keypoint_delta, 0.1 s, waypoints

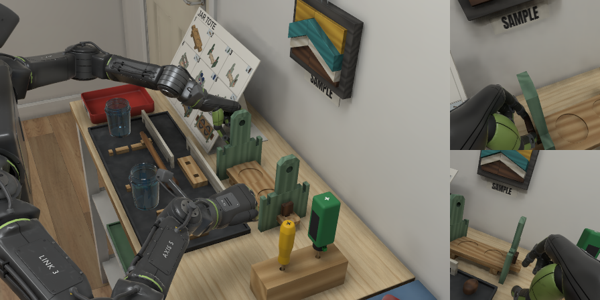R 44 785 898, 18 83 53, 82 -43 38, 20, tips 15 22 124, 15 71 125, 7 44 74, -10 40 66, -21 39 60. L 43 813 1215, 32 91 -26, -87 17 -47, 12, tips 15 -28 124, 15 -65 125, 6 -44 63, -10 -43 56, -22 -42 51. Base. Camera 916, 1 57 82, 100 -2 0

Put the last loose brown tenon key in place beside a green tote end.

R501499501495503496502500500t500500500i501500500m500500500r500500500l500500500 L501507497511498507490502495t502481494i503518494m500500500r500501500l500500500 B500500500
